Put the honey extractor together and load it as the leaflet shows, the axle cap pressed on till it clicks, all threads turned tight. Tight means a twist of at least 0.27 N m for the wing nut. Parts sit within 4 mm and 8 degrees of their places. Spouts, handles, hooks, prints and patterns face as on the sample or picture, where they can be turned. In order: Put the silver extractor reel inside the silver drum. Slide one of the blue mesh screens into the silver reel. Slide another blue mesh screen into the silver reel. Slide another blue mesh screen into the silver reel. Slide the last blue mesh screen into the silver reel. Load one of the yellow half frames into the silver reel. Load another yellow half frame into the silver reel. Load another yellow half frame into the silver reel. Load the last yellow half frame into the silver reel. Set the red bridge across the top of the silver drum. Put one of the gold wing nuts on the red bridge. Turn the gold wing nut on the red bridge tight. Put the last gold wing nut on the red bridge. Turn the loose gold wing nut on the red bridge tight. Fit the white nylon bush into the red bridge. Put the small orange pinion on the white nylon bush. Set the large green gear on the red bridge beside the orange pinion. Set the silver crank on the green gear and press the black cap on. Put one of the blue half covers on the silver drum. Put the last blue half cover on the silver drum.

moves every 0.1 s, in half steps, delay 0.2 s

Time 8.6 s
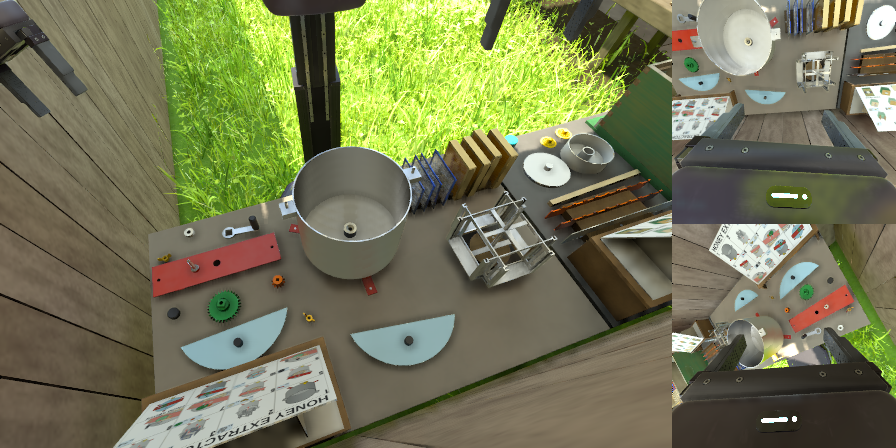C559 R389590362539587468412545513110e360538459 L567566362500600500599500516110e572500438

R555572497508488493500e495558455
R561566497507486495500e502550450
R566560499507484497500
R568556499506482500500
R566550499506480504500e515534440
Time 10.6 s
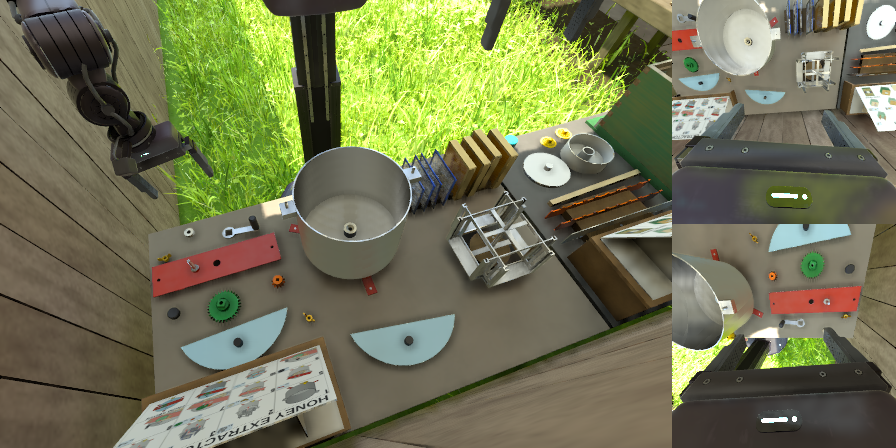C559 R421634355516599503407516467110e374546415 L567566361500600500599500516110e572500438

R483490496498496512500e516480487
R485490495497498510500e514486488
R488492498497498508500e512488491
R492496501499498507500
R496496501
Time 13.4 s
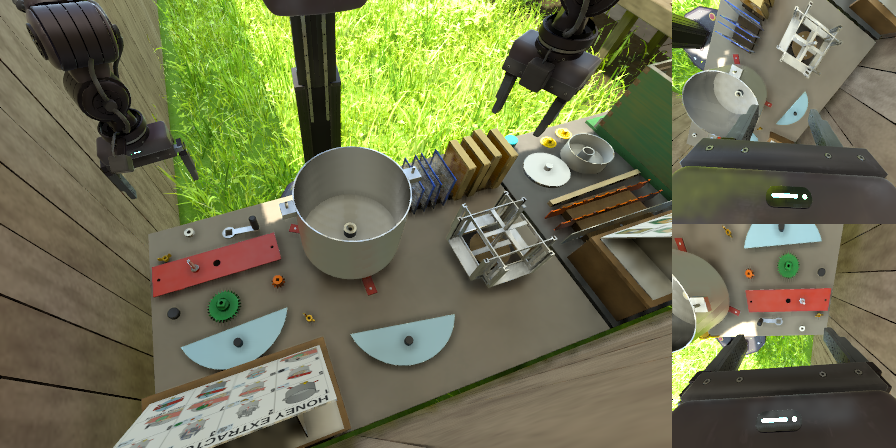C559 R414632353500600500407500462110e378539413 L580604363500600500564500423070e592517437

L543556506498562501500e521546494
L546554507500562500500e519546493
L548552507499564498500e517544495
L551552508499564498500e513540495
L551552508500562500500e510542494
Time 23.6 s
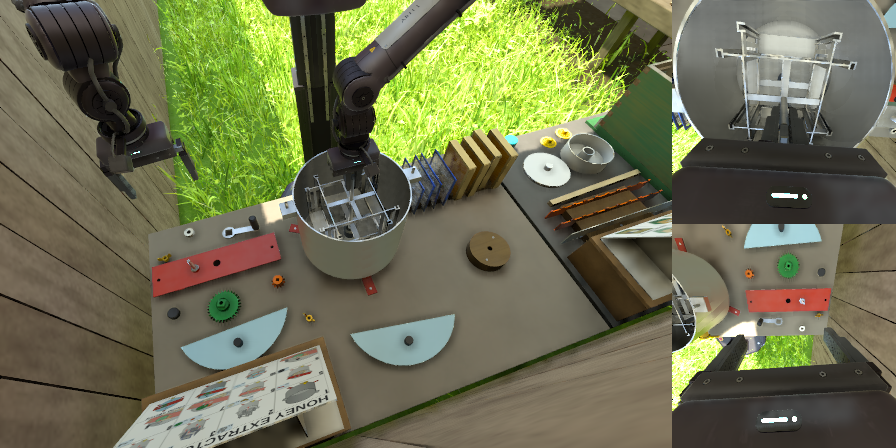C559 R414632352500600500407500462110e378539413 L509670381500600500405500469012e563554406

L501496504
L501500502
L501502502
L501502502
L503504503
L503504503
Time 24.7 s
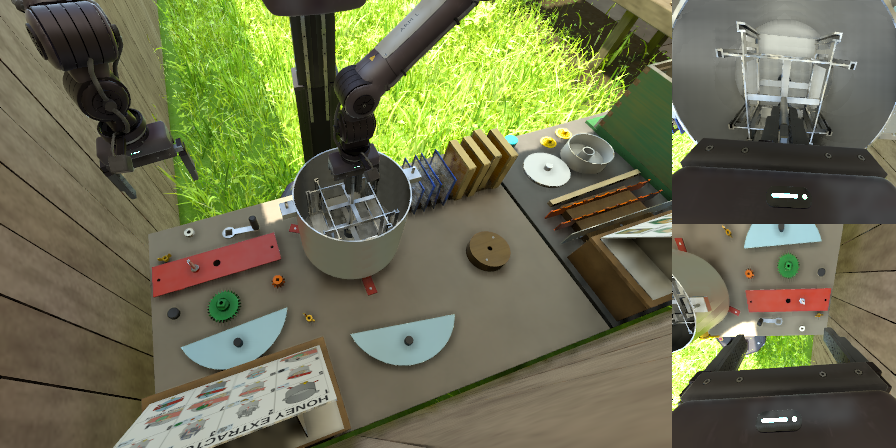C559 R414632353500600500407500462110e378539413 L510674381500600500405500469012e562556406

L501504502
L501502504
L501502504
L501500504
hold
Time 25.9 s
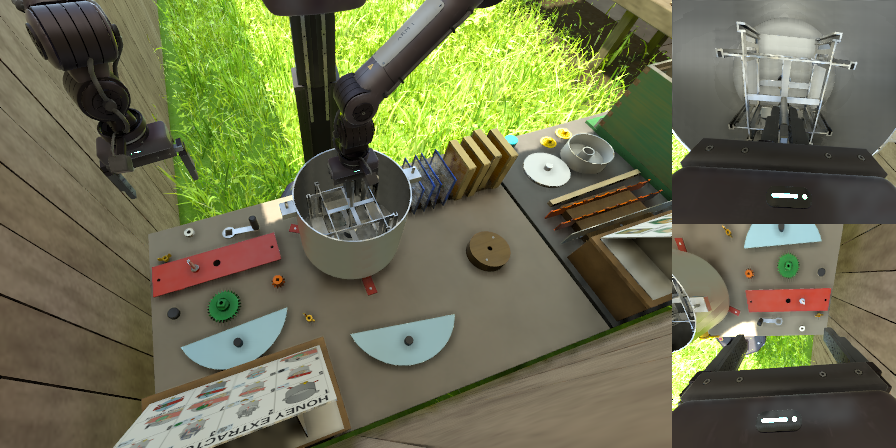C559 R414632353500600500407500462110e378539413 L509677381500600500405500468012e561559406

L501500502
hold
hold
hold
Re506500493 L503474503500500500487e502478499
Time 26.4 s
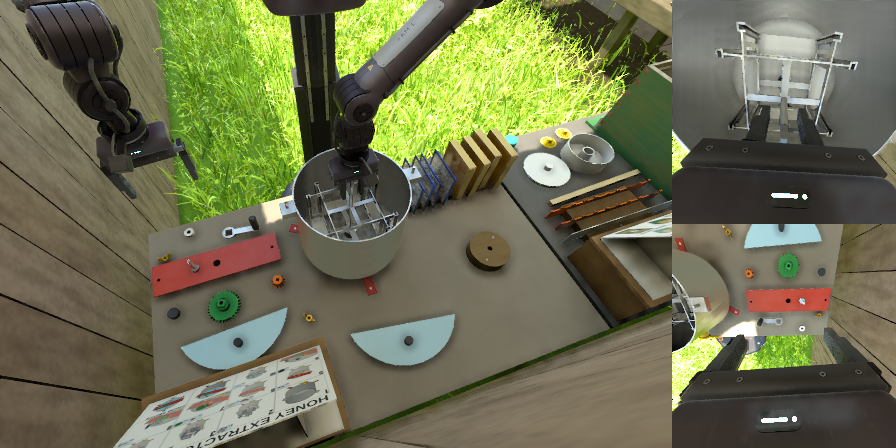C559 R414632353500600500407500462110e378539413 L510678381500600500405500468038e561559406

L503446503
L501432502
L501430504
L509436507
L520446513
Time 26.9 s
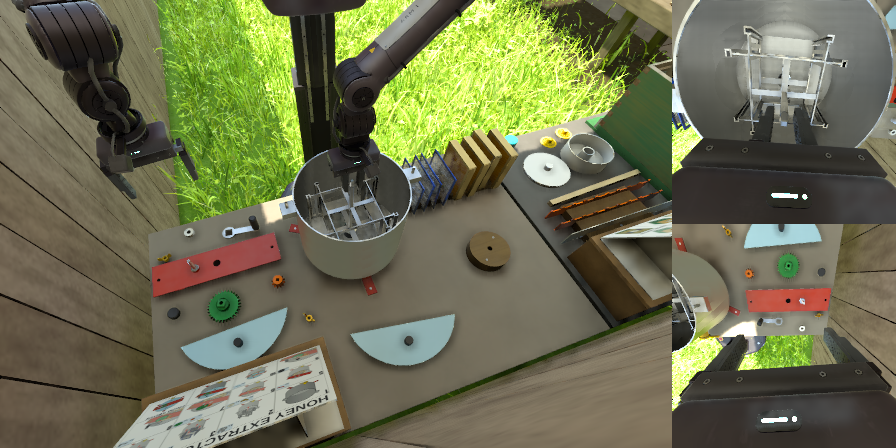C559 R414632353500600500407500462110e378539413 L510668381500600500405500468025e563553406

L541458527
L561470540e559470528
L577484553e571478536
L585498563
L585514567e587520551
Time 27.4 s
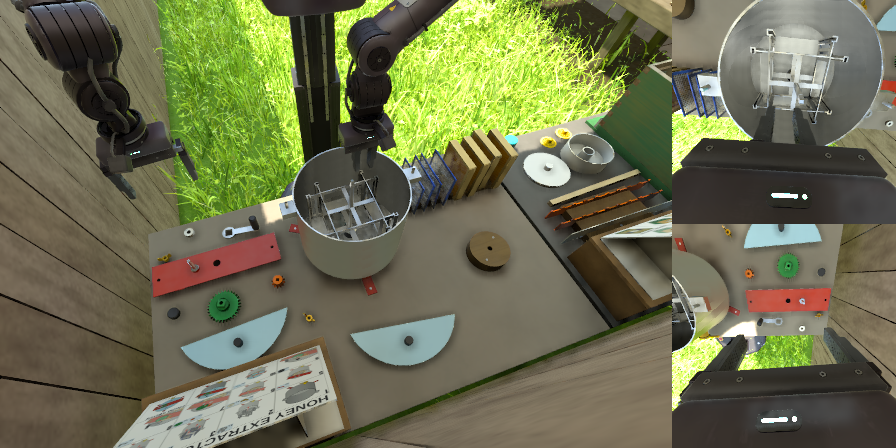C559 R414632353500600500407500462110e378539413 L518655386500600500405500468025e574543411

L582526566e593552560
L580536565500500500500e591564571
L576548562e575562574
L569562559e558560569
L560570554e546560566
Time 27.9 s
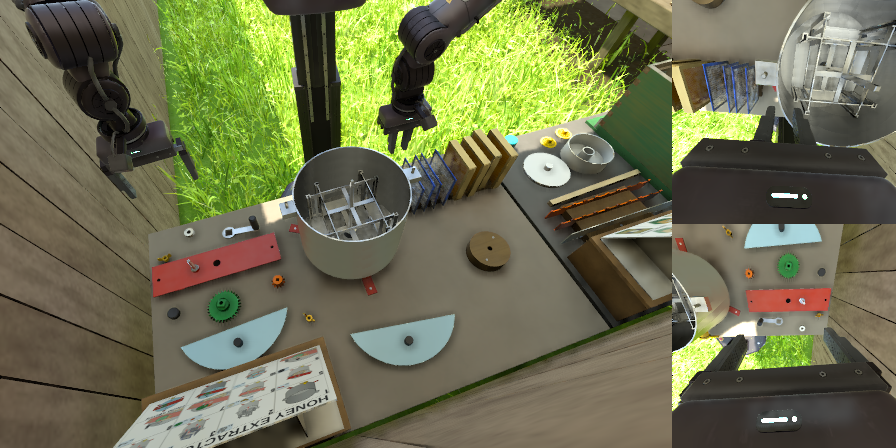C559 R415632353500600500407500462110e378539413 L541659403499600500405499468025e599550428

L548580545e529556551
L538590536e514556535
L525588525e501548514
L515578516
L507556506
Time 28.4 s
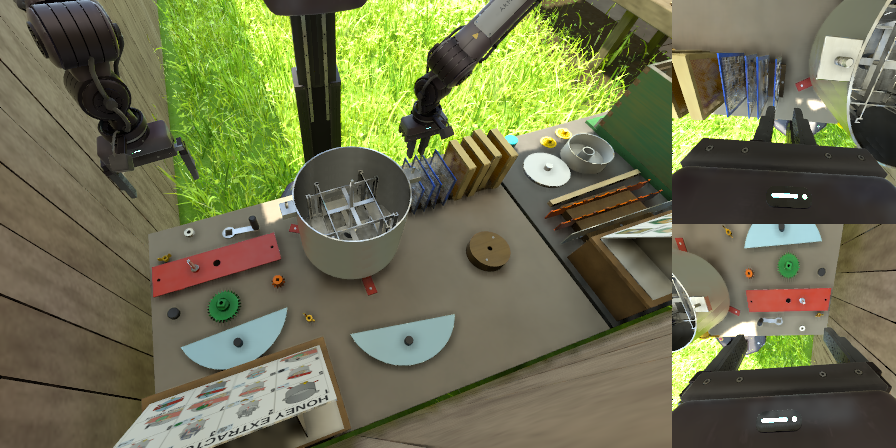C559 R415632353500600500407500462110e378539413 L556680416500600500405500468025e610567444

L501532504
L499514503
hold
hold
hold
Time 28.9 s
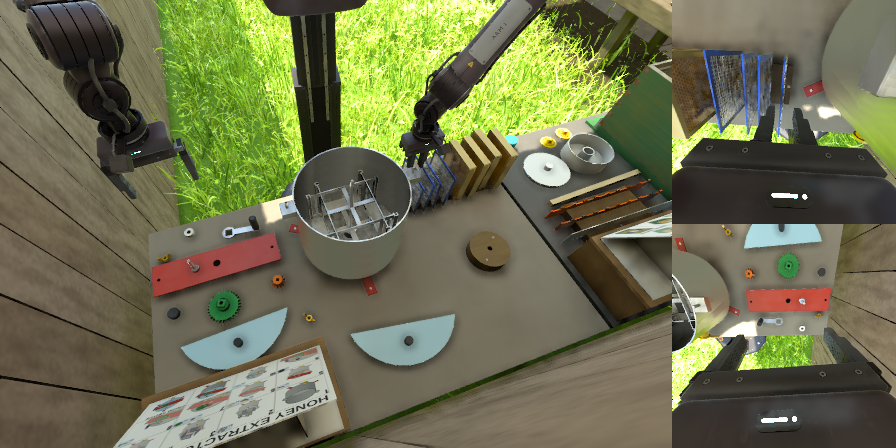C559 R415632352500600500407500462110e378539413 L558694418500600500405500468025e608574443

hold
hold
L498498501
hold
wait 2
L501516502
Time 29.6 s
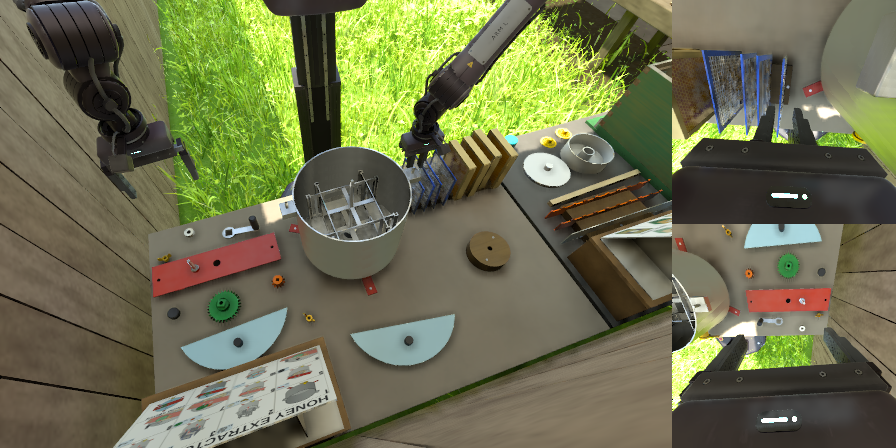C559 R415632353500600500407500462110e378539413 L558694418500600500405500468025e608574443

L498534501500502500500
L499540503
L500538500
L501532502e492526501
L499524503e494526507
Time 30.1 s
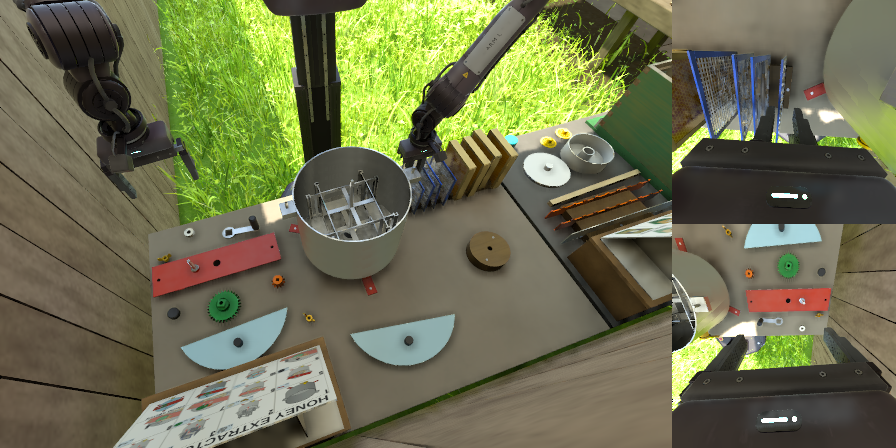C559 R415632353500600500407500462110e378539413 L558701418500600500405500469025e606577441

L501512504
hold
hold
hold
L501498502498500501475
hold
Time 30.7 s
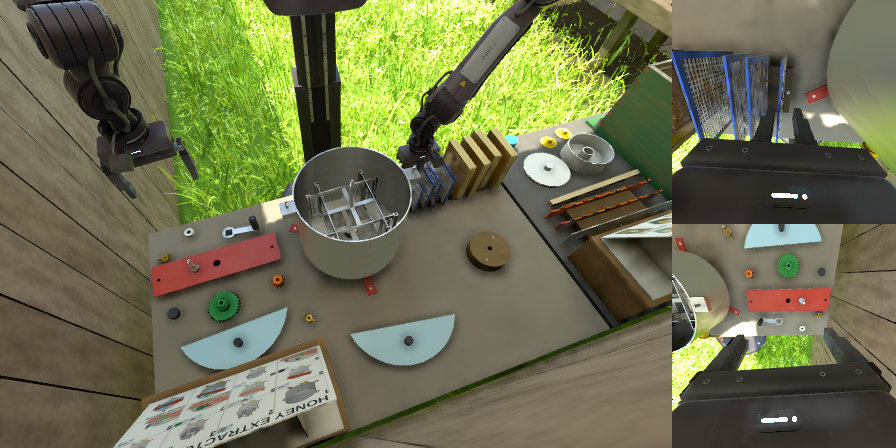C559 R415632353500600500407500462110e378539413 L558706418500600500405500469025e605582442

L501500502500500500500
hold
hold
hold
hold
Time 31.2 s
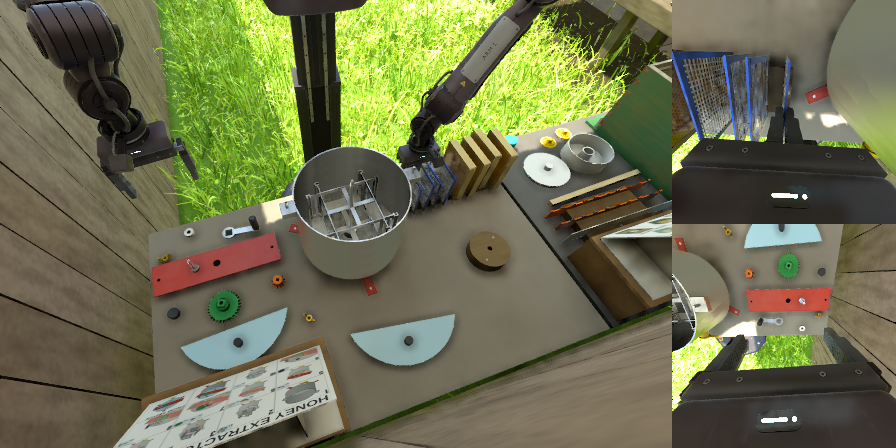C559 R415632353500600500407500462110e378539413 L558706418500600500405500469002e605581442

hold
L499474503
L499448503
L501432502
L501420502
L503408501
L502398499e521450520
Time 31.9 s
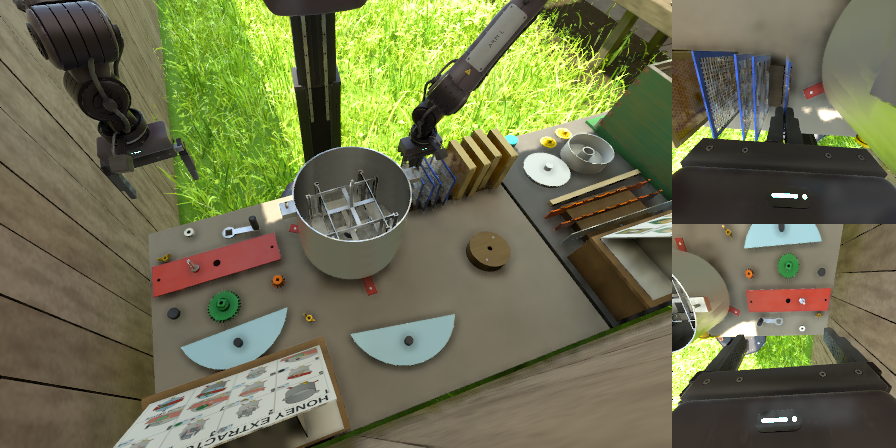C559 R415632353500600500407500462110e378539413 L558696418500600500405499469002e608577445

L504396499
L503396497
L501396493
L503396490
L500396485
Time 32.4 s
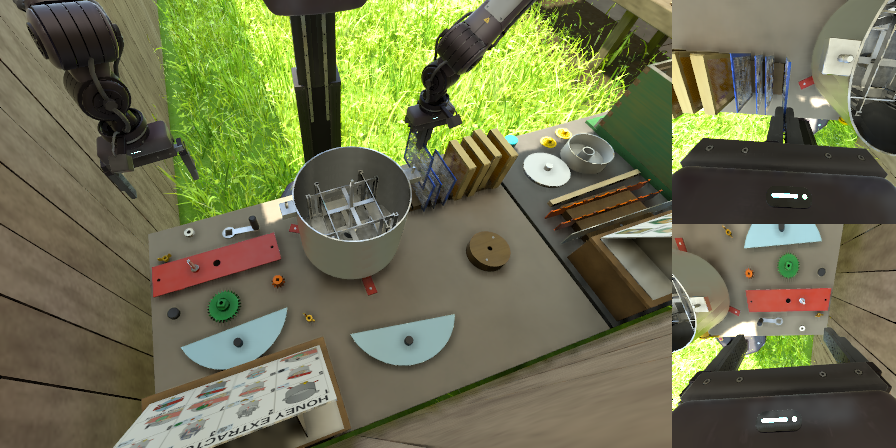C559 R415632353500600500407500462110e378539413 L558669417499600499405499469002e614564453

Re506500493 L496400478e496454489
L489408466e488440470
L478418457500498500500e478430457
L465438451e464430441
L453458446e453436431
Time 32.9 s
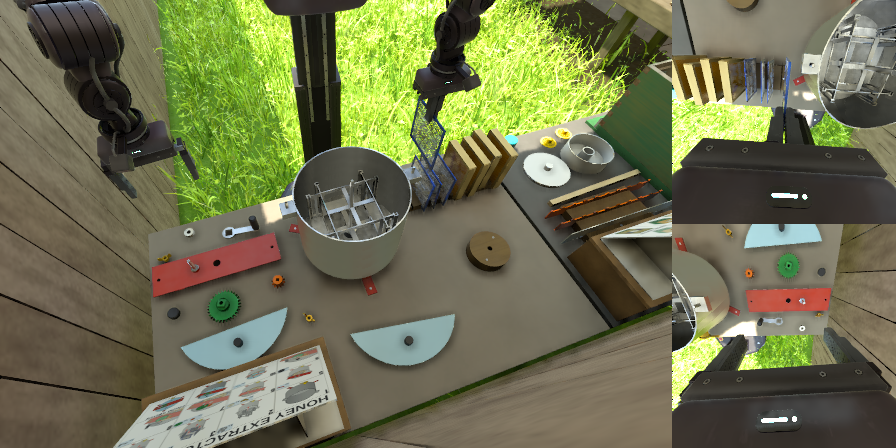C559 R415632353500600500407500462110e378539413 L558641411499600500405499469002e615552453

L438480441e441458418
L429498440e435482414
L432518449e439502423
L444532462e448512439
L464544480
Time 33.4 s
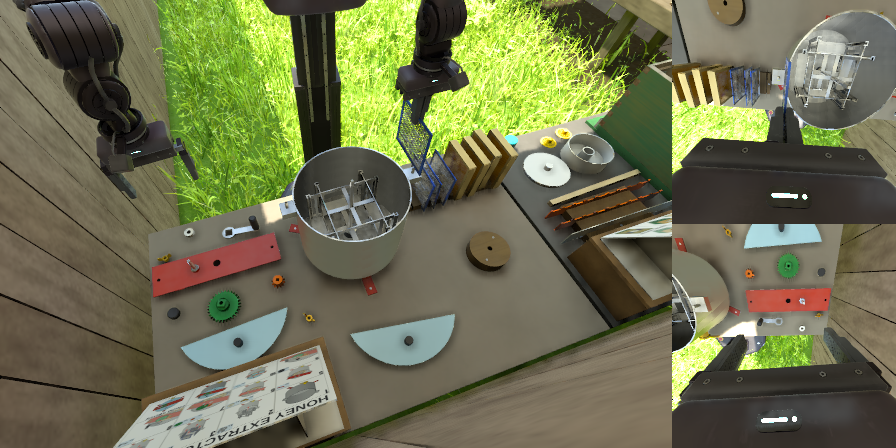C559 R415632353500600500407500462110e378539413 L543632395500600500405500468002e601538434

L484552491
L497566499
L503574503
L501566504
L501550502
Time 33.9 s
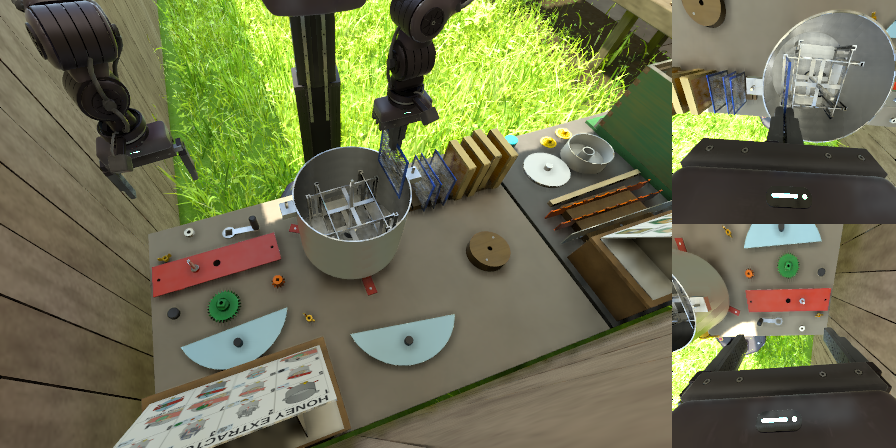C559 R414632353500600500407500462110e378539413 L534643389500600500405500468002e592544422

L501534502
L501518504
L501506504
hold
hold
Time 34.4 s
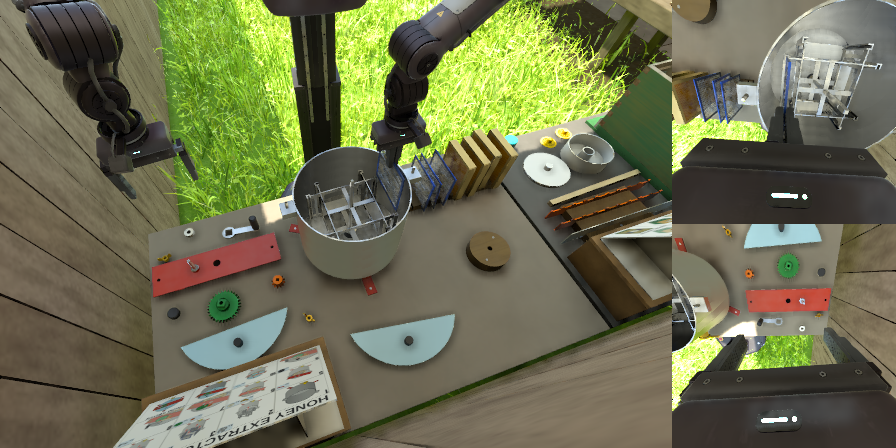C559 R414632352500600500407500462110e378539413 L534658389500600500405499468002e591552420

hold
hold
L501500502
L501504504
L503508503
L503508503
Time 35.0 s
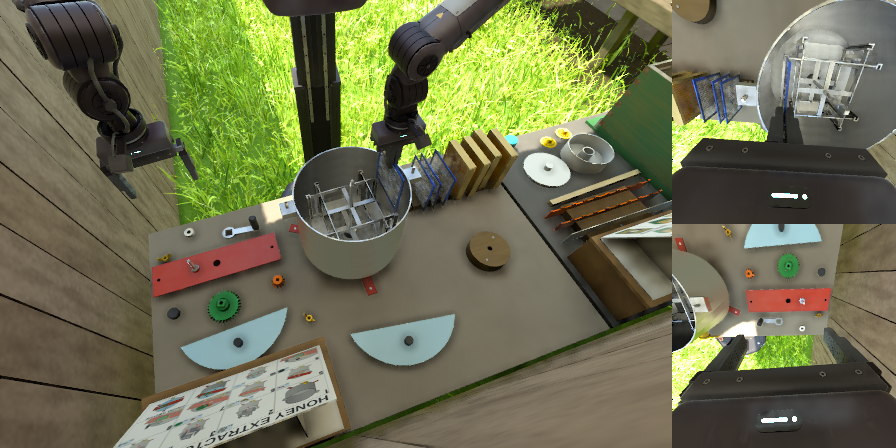C559 R414632353500600500407500462110e378539413 L534659389499600500405499468002e591552420

L503508503
L503510503
L501510504
L501508502
L501508502
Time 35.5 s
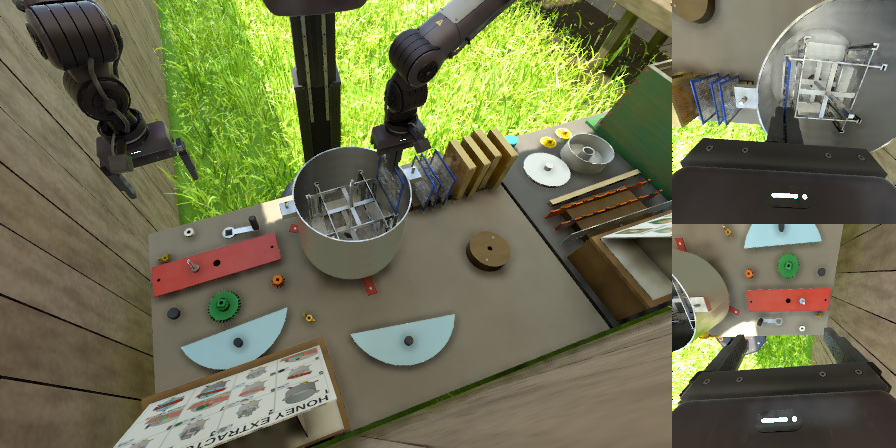C559 R414632353500600500407500462110e378539413 L534662389499600500405499468002e590554420

L501510504
L501510504
hold
hold
hold
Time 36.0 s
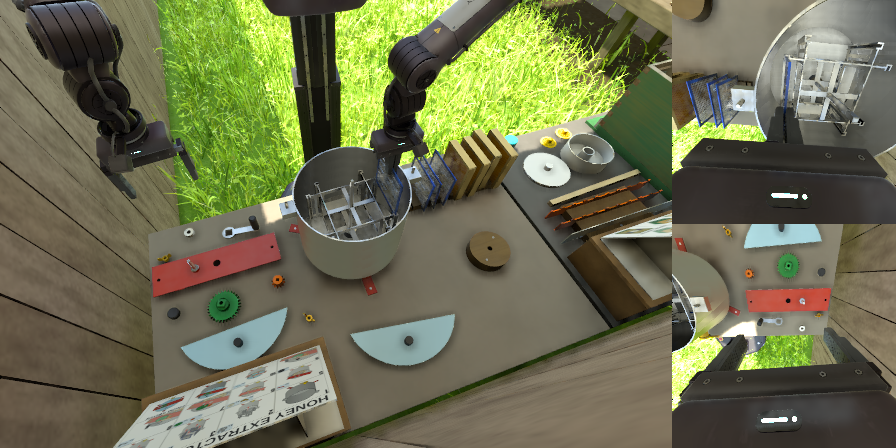C559 R414632353500600500407500462110e378539413 L534665389499600500405499468002e590555419

hold
hold
L503498503
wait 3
L501518504
L501538504
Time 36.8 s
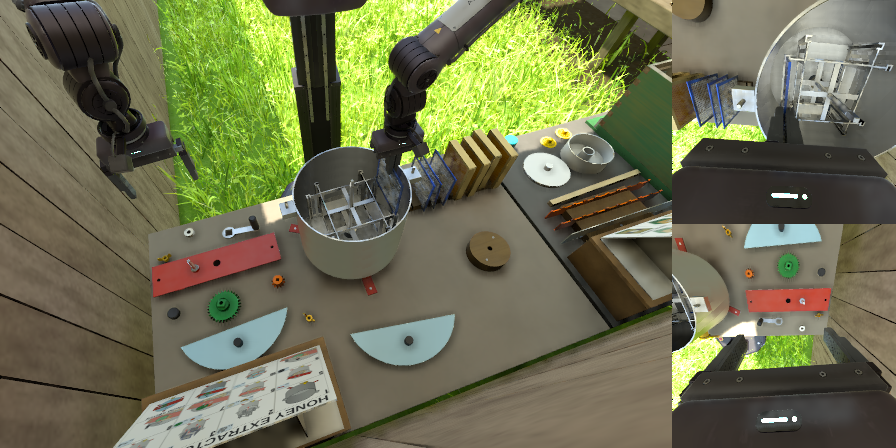C559 R414632353500600500407500462110e378539413 L534665389499600500405499468002e590555419

L501552502
L501558502
L501562504
L501558504
L501548502
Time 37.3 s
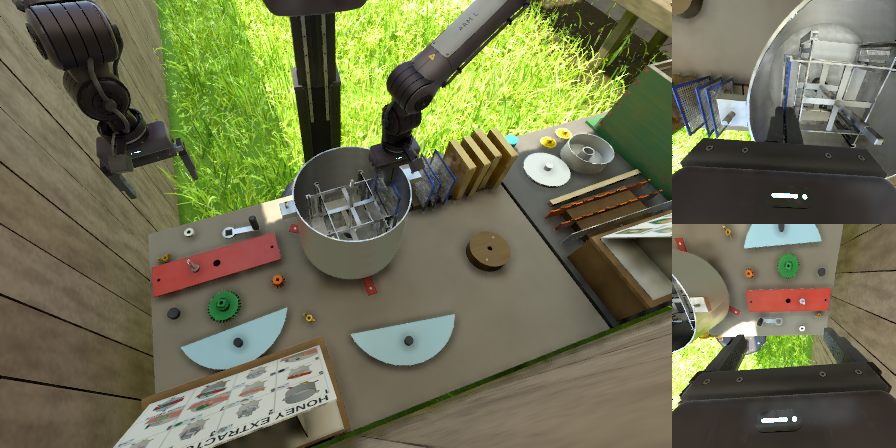C559 R414632353500600500407500462110e378539413 L534678389500600500405500468002e587562417

L501536502
L501524504
L501516504
L501508502
hold
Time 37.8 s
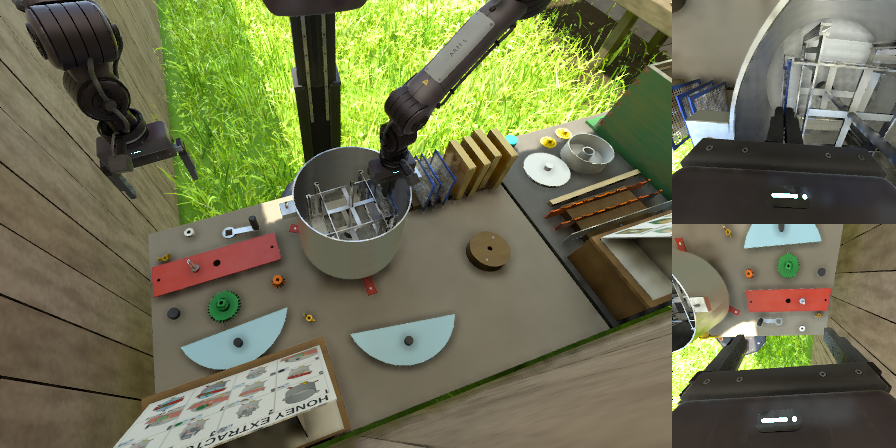C559 R414632353500600500407500462110e378539413 L534689389499600500405499468002e584570416

hold
hold
L501498504500500500523
hold
hold
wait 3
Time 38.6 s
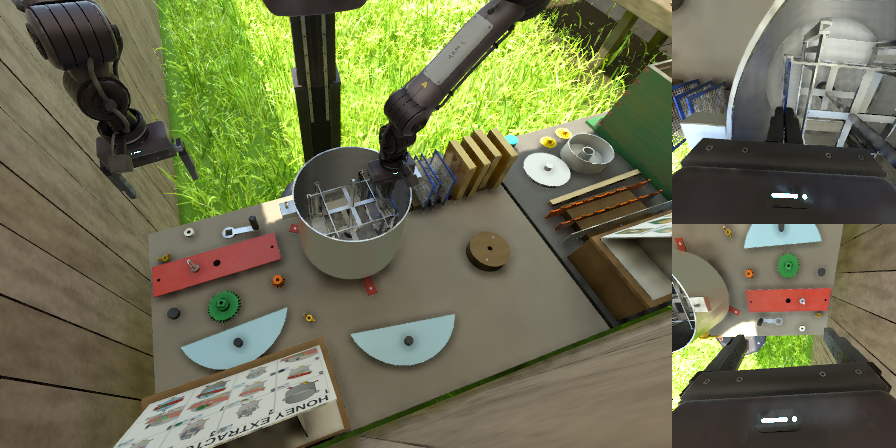C559 R414632353500600500407500462110e378539413 L534690389500600500405500468008e584571416

hold
hold
L503476501
L503452501
L503444503
L504444505
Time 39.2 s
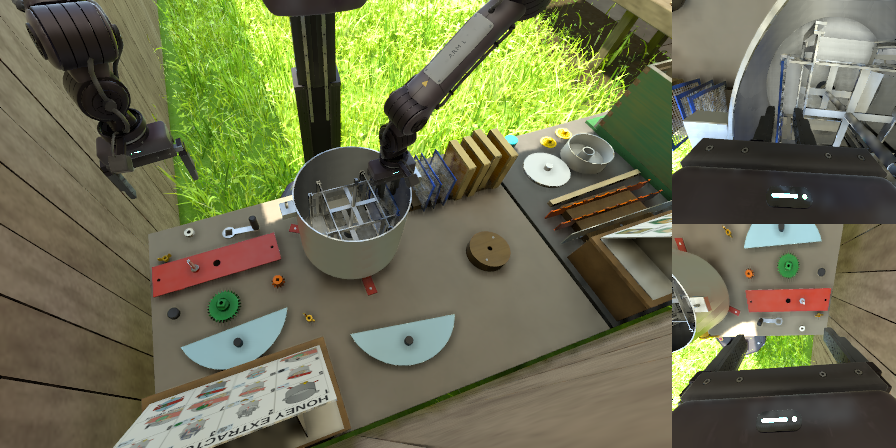C559 R414632353500600500407500462110e378539413 L534689389500600500405500468025e584569417

L512448513e522464511
L525454525e529466519
L545462542e546470535
L560470558e562478553
L568484568e569500571
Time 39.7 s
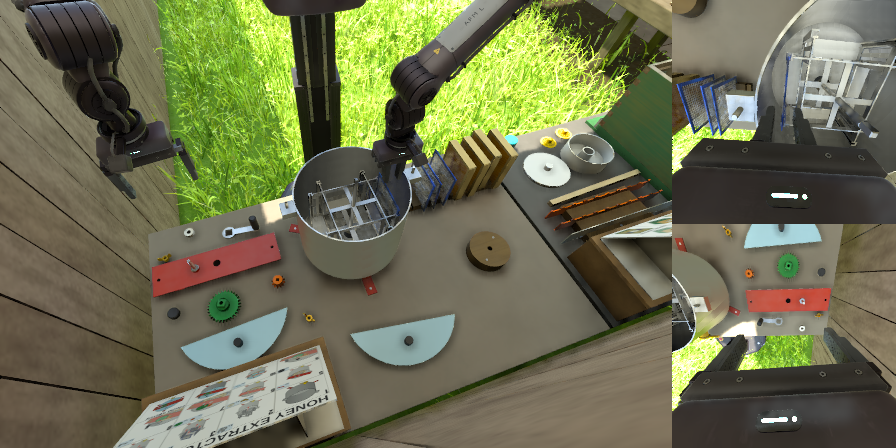C559 R414632353500600500407500462110e378539413 L537673391499600500405499468025e591560420

L572502572e563510578
L569522571e556522581
L565538567e545532581
L558556559e532536569
L548568550e518536551
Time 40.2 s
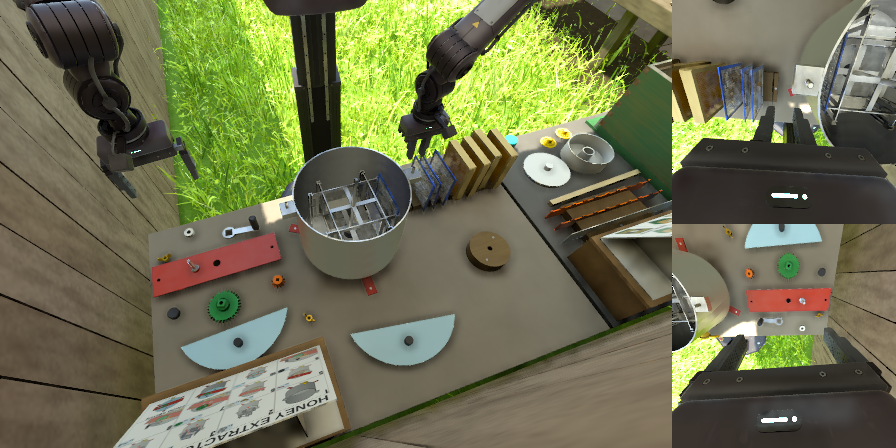C559 R415631353500600500407500462110e378539413 L555671409499600500405499468025e609560440

L534574536
L522570523
L509552512
L502532506e493526499
L499514503e497518503
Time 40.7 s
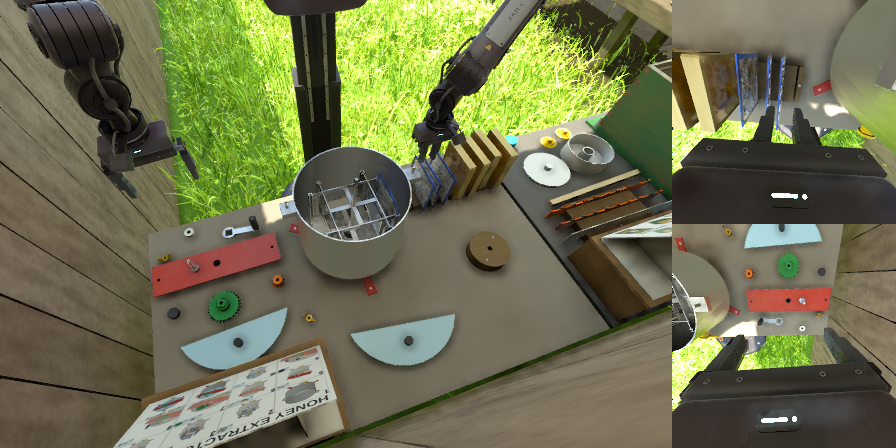C559 R415632353500600500407500462110e378539413 L567690421500600500405500468025e613569452

L501504504e498508501
hold
hold
hold
hold
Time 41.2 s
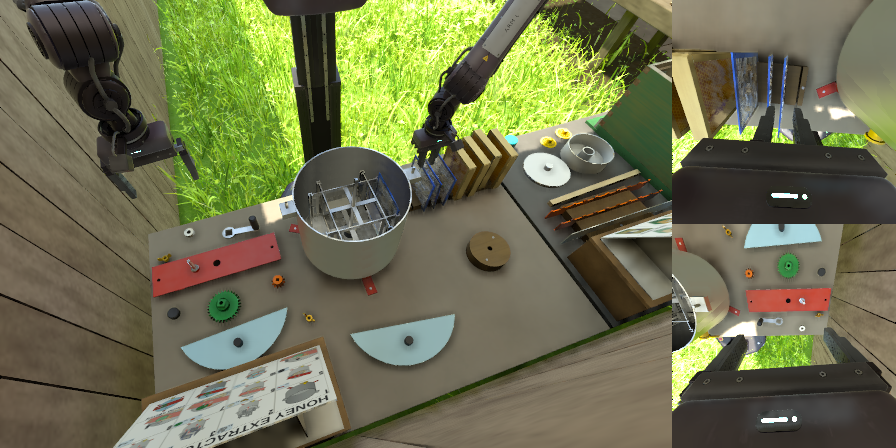C559 R415632353500600500407500462110e378539413 L567694421500600500405500468025e613573453

L498498501
L496498501
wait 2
L501500502
hold
L500508500
L498524501500502500500
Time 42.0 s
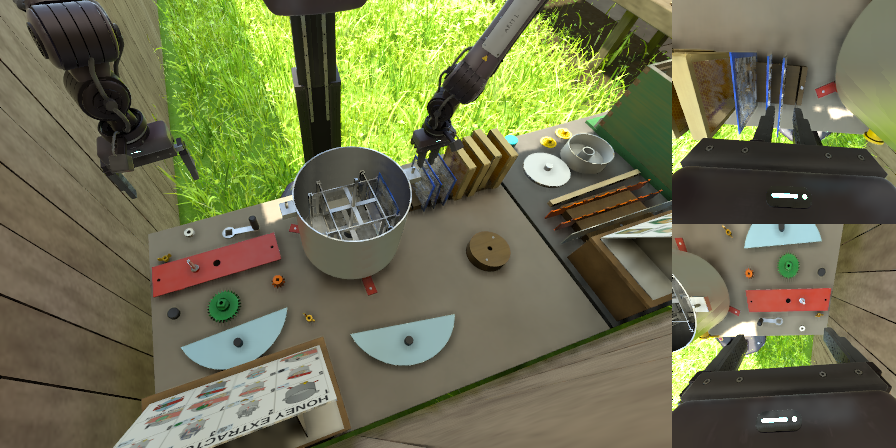C559 R415632353500600500407500462110e378539413 L567694421500600500405500468025e613573452

L498536501
L501540502
L501536502
L501528502
L501518502
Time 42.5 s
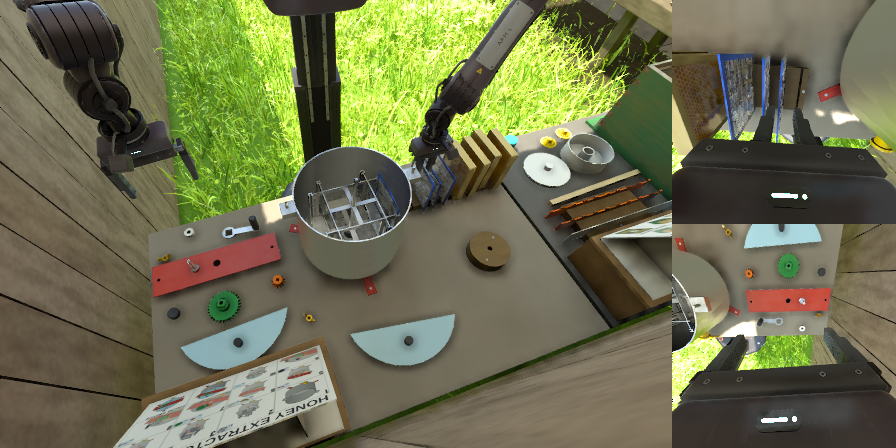C559 R415632353500600500407500462110e378539413 L566702421500600500405500469025e610577449

hold
hold
hold
L501498502499500498475
hold
hold
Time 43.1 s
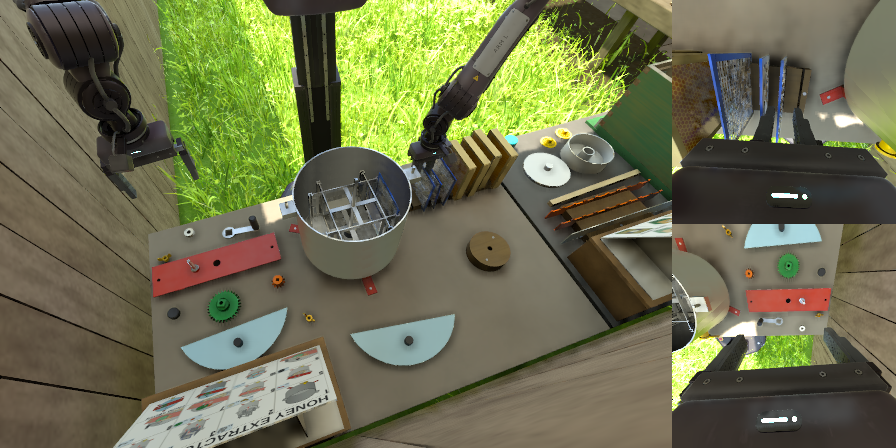C559 R415632353500600500407500462110e378539413 L566706421500600500405500469025e609579448

hold
hold
L501500502
hold
hold
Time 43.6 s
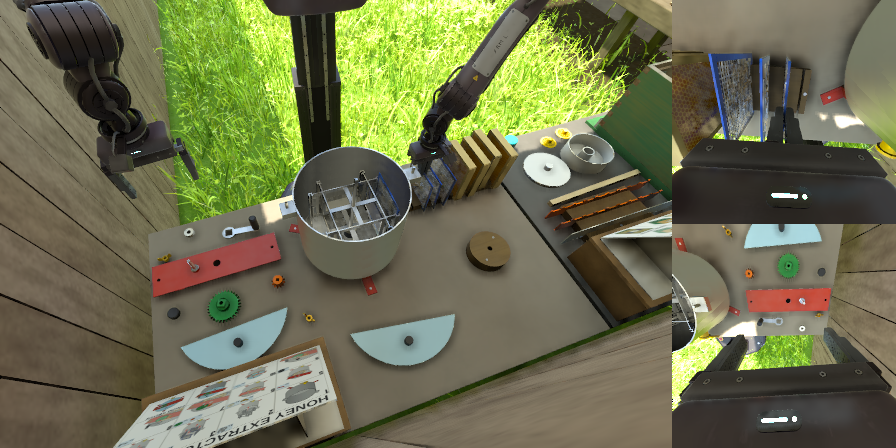C559 R415632353500600500407500462110e378539413 L566706421500600500405500469002e609579448

L501476502
L501450502
L498430501
L498418501
L498408501e519458525
L496400500501500502500e516454524
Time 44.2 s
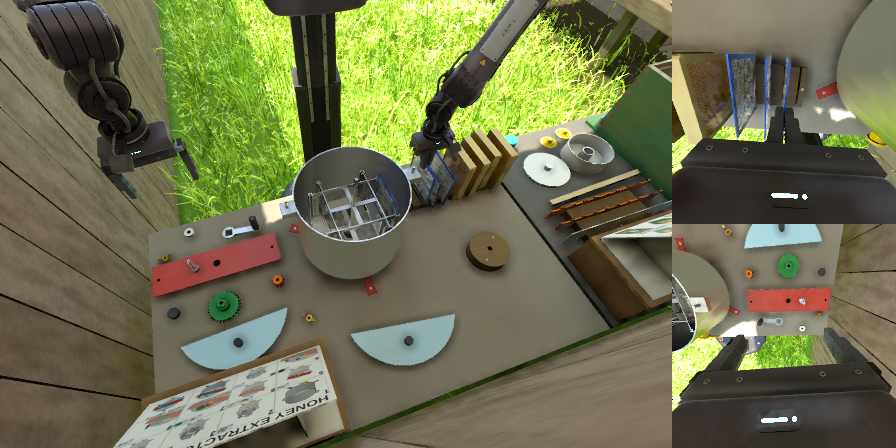C559 R415632353500600500407500462110e378539413 L566694421500600500405500469002e612574452

L492396497
L489396494
L486398491
L480398488
L474400484
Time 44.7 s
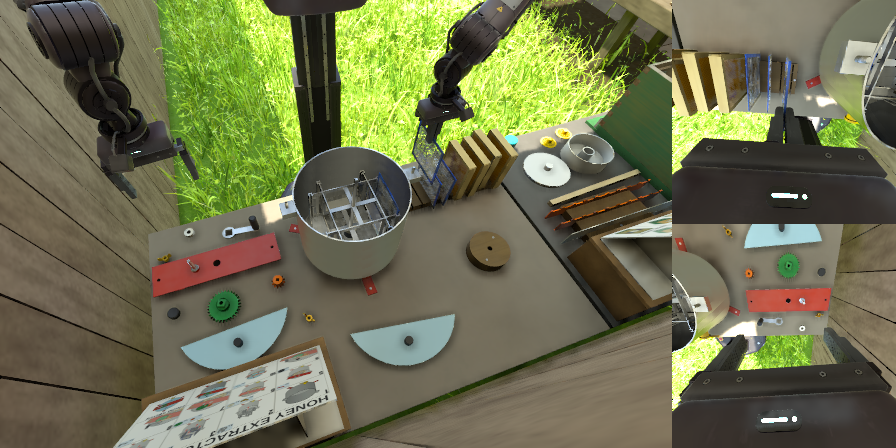C559 R415632353500600500407500462110e378539413 L564666419499600500405499469002e617563460

Re503500497 L468404480501498502500e493466471
L457408474e485448452
L449414469498500501500e473434438
L440424464e464424431
L434434458e449418426
